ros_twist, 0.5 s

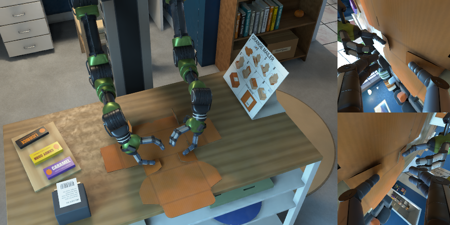R 764 -108 54, 35 79 -50, -22 59 78, 63, tips 0 -40 145, 12 41 147, -12 41 147. L 761 -4 55, 37 -78 -50, 20 59 -78, 65, tips 0 41 145, 12 -41 147, -12 -41 147. Base. Camera 1705 -360 1241, -68 22 -70, 33 94 -2

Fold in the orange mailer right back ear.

right_twist: {linear: {x: 0.000, y: 0.000, z: -0.007}, angular: {x: 0.00, y: 0.00, z: 0.00}}
right_gripper: {position: 0.075}
right_thumb: {thumb_x: 0.000, thumb_y: -0.017, thumb_z: 0.000}
right_index: {index_x: 0.000, index_y: 0.000, index_z: 0.000}
right_middle: {middle_x: 0.000, middle_y: 0.000, middle_z: 0.000}
left_twist: {linear: {x: -0.001, y: 0.000, z: 0.001}, angular: {x: 0.00, y: 0.00, z: 0.00}}
left_gripper: {position: 0.098}
left_thumb: {thumb_x: 0.000, thumb_y: 0.000, thumb_z: 0.000}
left_index: {index_x: 0.000, index_y: 0.000, index_z: 0.000}
left_middle: {middle_x: 0.000, middle_y: 0.000, middle_z: 0.000}
cmd_vel: {linear: {x: 0.000, y: 0.000}, angular: {z: 0.000}}
